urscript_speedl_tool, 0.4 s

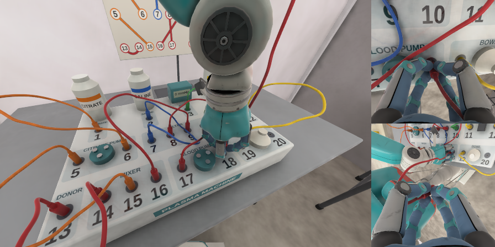R 213 -97 219, -57 79 -22, 78 44 -45, 7, tips 0 -14 122, 4 0 122, 0 6 122, -14 0 121. L 84 219 173, 19 98 9, 37 -15 92, 6, tips 0 10 121, 9 0 121, 0 -10 121, -10 0 121. Base. Head 0 41. Camera 1077, 0 66 75, 100 0 0

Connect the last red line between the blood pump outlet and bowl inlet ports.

speedl(in_tool([0.000, 0.000, 0.000, 0.00, 0.00, 0.00]), a=5) # right
rq_move(255) # right
set_thumb([0.000, 0.000, 0.000]) # right
set_index([0.000, 0.000, 0.000]) # right
set_middle([0.000, 0.000, 0.000]) # right
set_ring([0.000, 0.000, 0.000]) # right
speedl(in_tool([0.006, -0.002, 0.027, 0.00, 0.00, 0.00]), a=5) # left
rq_move(255) # left
set_thumb([0.000, 0.000, 0.000]) # left
set_index([0.000, 0.000, 0.000]) # left
set_middle([0.000, 0.000, 0.000]) # left
set_ring([0.000, 0.000, 0.000]) # left
set_base([0.000, 0.000, 0.000])
set_head([0.00, 0.00])
